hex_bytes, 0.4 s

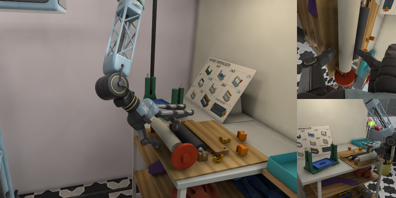R 76 397 748, 67 71 22, 67 -70 23, 62, tips 0 -44 176, 30 122 159, 0 42 178, -30 122 159. Camera 471, 1 33 94, 100 -3 0

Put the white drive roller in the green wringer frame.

8047FD86B800800800967800800800800800800800800800800800800
